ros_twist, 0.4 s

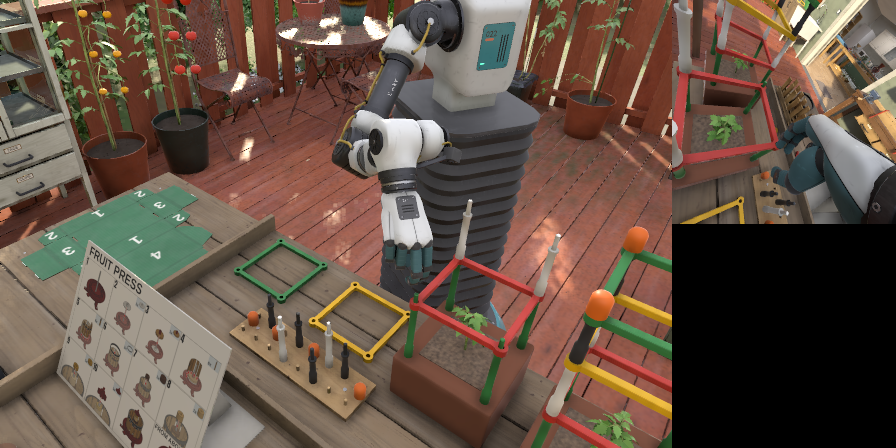R 527 -421 293, 1 0 -100, 99 -13 1, 27, tips 15 26 124, 24 68 125, 6 68 125, -10 40 66, -21 39 60. Base. Camera 1103 -754 869, -76 26 -59, 32 95 0

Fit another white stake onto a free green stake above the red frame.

twist: {linear: {x: -0.082, y: -0.190, z: -0.122}, angular: {x: 0.01, y: 0.01, z: -0.14}}
gripper: {position: 0.027}
thumb: {thumb_x: 0.000, thumb_y: 0.000, thumb_z: 0.000}
index: {index_x: 0.000, index_y: 0.000, index_z: 0.000}
middle: {middle_x: 0.000, middle_y: 0.000, middle_z: 0.000}
ring: {ring_x: 0.000, ring_y: 0.000, ring_z: 0.000}
little: {little_x: 0.000, little_y: 0.000, little_z: 0.000}
cmd_vel: {linear: {x: 0.000, y: 0.000}, angular: {z: 0.000}}
